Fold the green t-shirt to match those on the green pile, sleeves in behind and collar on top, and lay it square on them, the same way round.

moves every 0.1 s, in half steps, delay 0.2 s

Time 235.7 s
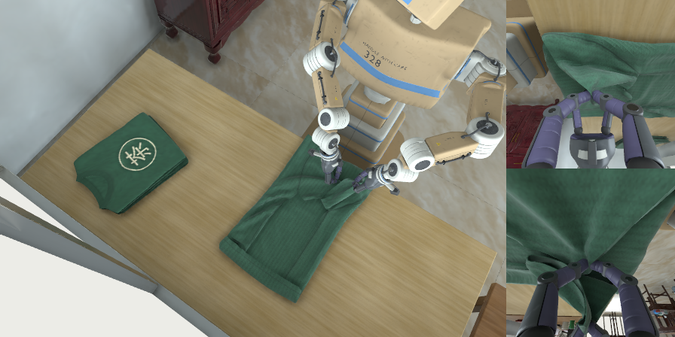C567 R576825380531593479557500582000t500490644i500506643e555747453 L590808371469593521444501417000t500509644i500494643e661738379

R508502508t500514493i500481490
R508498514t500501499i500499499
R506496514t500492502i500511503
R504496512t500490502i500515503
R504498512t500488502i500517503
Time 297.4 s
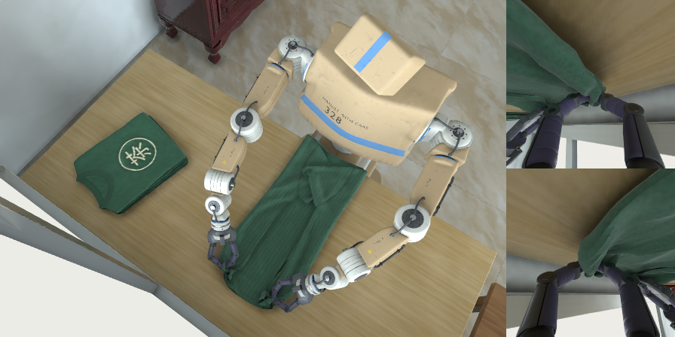C567 R477823302506569428599505514002t500489644i500508644e495764402 L519822276431570480522495403001t500511644i500493644e612760323

R517444523499484518500 L514448516482514493500e516454494
R517450521499484520500 L514450516482516493500
R515454518499484520500 L511452518482516493500
R513454518499484520500 L513454520480516493500
R513456520499484520500 L515458520482516491500
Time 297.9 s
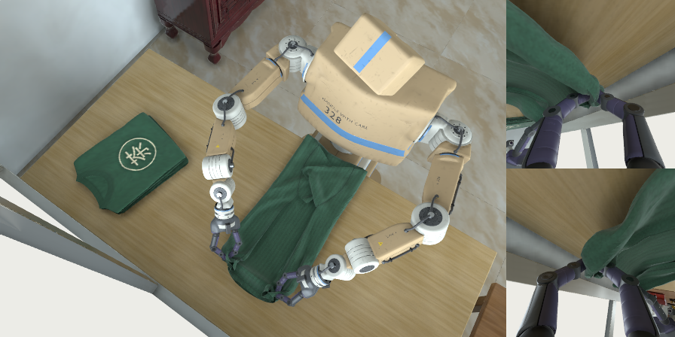C567 R480808307504570429594522527002t500489644i500507644e482760412 L521809279432570478509478403001t500511644i500493644e618748319

R513458520499484520500 L513458520482516491500
R513458518499484518500 L513458520482516493500
R513458520499484520500 L515458522480516493500
R515456522499482520500 L515456522480516493500
R517456525499482520500 L515456522482516493500
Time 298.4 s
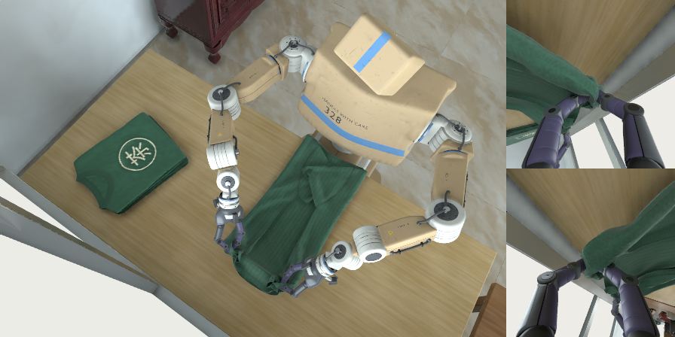C567 R483797312501570429583539540002t500489644i500507644e478754416 L525798284433570475493461408001t500511644i500493644e623738319

R517456525499484520500 L515456522482516493500
R517454525499484520500t500520489 L517456525482516493500
R517456525499484520500 L519456525482516491500
R519456527499484520500 L519456527480518491500
R519458529499484518500 L519458527482516493500
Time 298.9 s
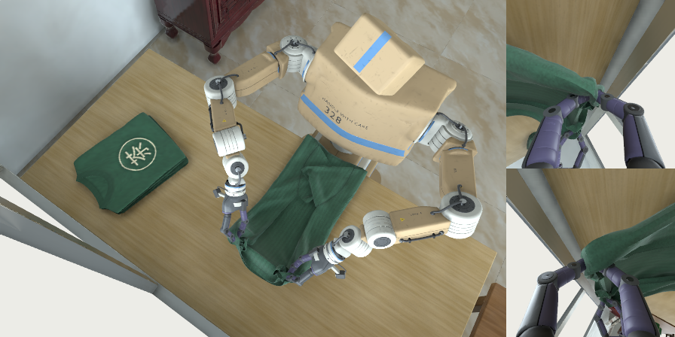C567 R487786318499570428567554551002t500489644i500507644e475747419 L529787290434570473477447419001t500511644i500493644e629729320

R517458529499486518500e498466512 L517458527482514493500
R517460527501486518500 L517462527484514494500
R515468522502488514500 L515470522486512496500
R513474518500490512500 L513474518490510496500
R512480514500492510500 L510478514492508496500
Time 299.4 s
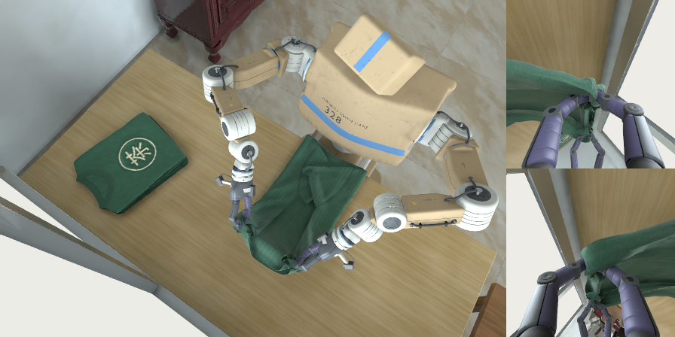C567 R492776324497569428549564559001t500489644i500507644e474739423 L533776297434569471463436432001t500511644i500493644e634720322

R508484510500496506500 L508484510494504498500
R504490506500498502500 L504490506
L502496504
hold
hold
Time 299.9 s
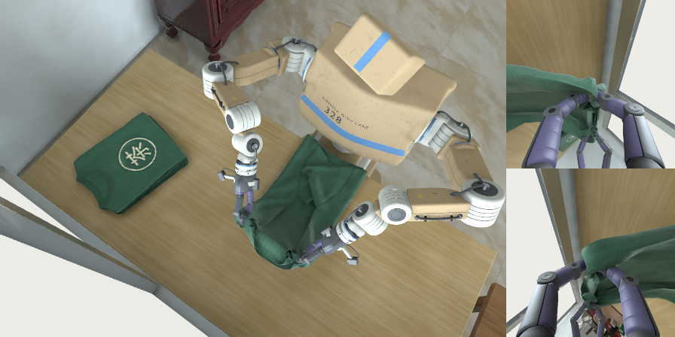C567 R493772327496569427543567561001t500489644i500507644e474736424 L535773299434569470459433438001t500511644i500493644e636717324

hold
R502498502500500502500
L502496500
L500496498
hold
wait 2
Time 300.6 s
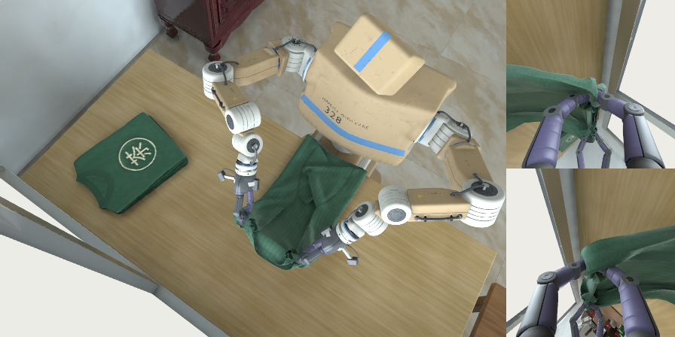C567 R493772327496569427542567561001t500489644i500507644e474736424 L535773298434569470459433438001t500511644i500493644e636717324

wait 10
B497500500
B488500500
L504496504498502500500 B476500500
B464500500
B455500499
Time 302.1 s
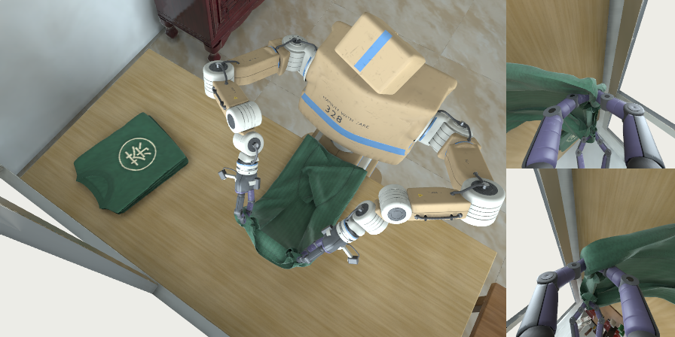C567 R495773329496569428542567561001t500489644i500507644e475736426 L536773301434569470459434438001t500511644i500493644e637717326

B446500499
B440500499
B437500500
B435501500
L500500500 B434501499
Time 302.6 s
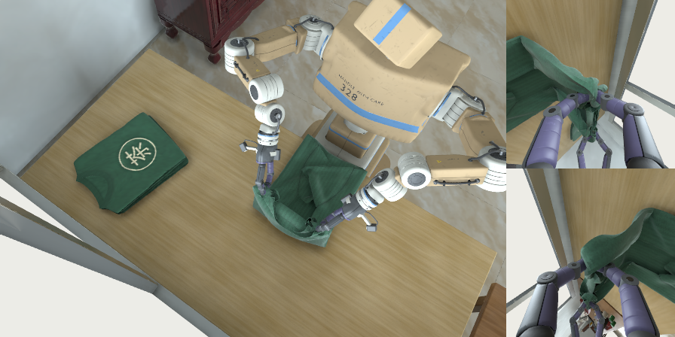C567 R511772353496569427542567561001t500489644i500507644e489736448 L552772325434569470458433439001t500511644i500493644e651717347

R504494504 L504496504500500500500 B439500499
B444500500
B452500500
B462500499
L500498500 B473500499
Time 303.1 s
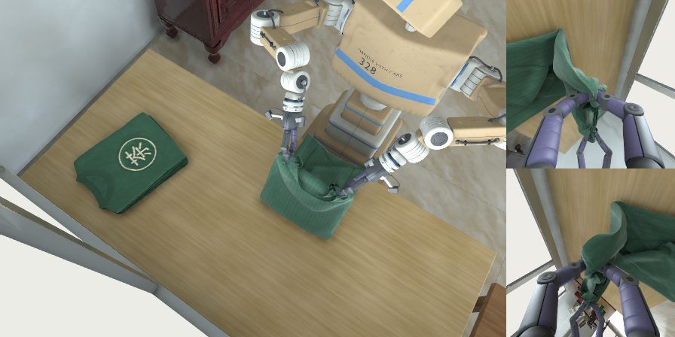C567 R529772380496569427542567561001t500489644i500507644e509736475 L570773352434569470458433438001t500511644i500493644e670717374

B485500500
hold
hold
hold
hold
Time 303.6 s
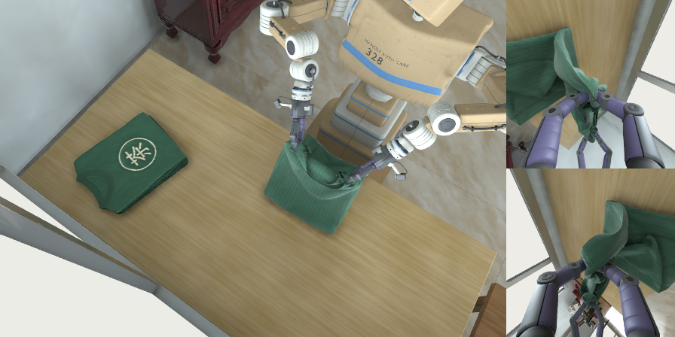C567 R534773388496569427543567561001t500489644i500507644e516736485 L575773360434569470458433438001t500511644i500493644e676717384

hold
hold
hold
hold
hold
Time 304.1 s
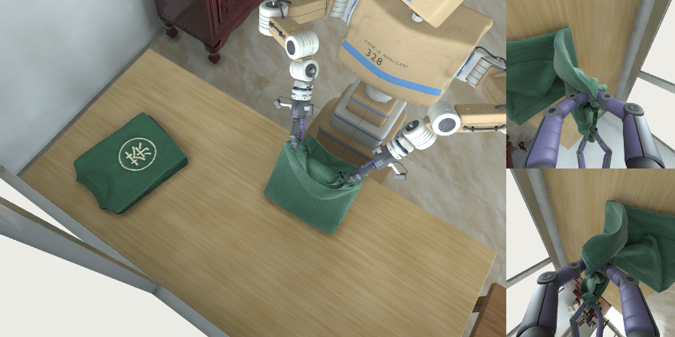C567 R534772388496569427542567561001t500489644i500507644e516736486 L576773360434569470458433438001t500511644i500493644e677717384

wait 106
R502502508 L506500504
R504508512 L512506506498500502500
R503514518498500502500 L518514507
R503518522496498502500 L524520509498500502500
R503526528496498502500 L528524511498500504500
